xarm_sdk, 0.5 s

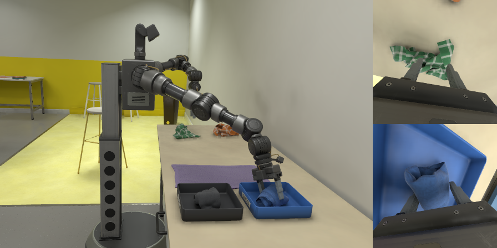R 580 -772 854, 21 -36 -91, 46 -79 42, 71. L 431 290 967, 0 0 -100, 9 -100 0, 60. Base. Camera 56 -1819 1385, 15 96 -22, 99 -14 5
right.set_servo_cartesian([580.4, -771.5, 854.2, 155.2, -0.1, 30.1])
right.set_gripper_position(552)
left.set_servo_cartesian([431.2, 289.8, 967.1, -179.9, 0.0, 5.0])
left.set_gripper_position(460)
base.move(0.0, 0.0, 0.0)

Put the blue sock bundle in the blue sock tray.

right.set_servo_cartesian([575.9, -766.3, 874.1, 155.2, -0.1, 29.9])
right.set_gripper_position(690)
left.set_servo_cartesian([431.5, 289.7, 967.1, -179.9, 0.0, 5.0])
base.move(0.2, 0.0, 0.0)
